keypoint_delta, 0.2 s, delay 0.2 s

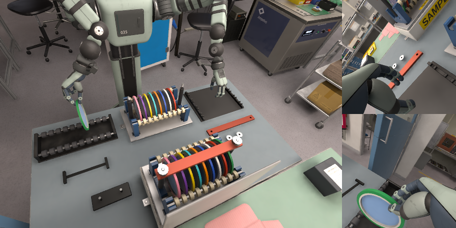R -316 537 472, 16 91 -39, -92 0 -38, 3, tips 13 32 105, 20 47 106, 5 47 105, -8 35 50. L 277 617 661, 0 100 0, -41 0 91, 41, tips 12 -13 104, 20 -66 105, 5 -66 105, -8 -34 55. Base. Camera 734, 7 77 63, 100 -9 0

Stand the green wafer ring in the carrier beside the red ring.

R500500501496500498504500501t500506498i500497499m500497499r500500500 L500499500499500506501501497t500500500i500500500m500501500r500500500 B544499500
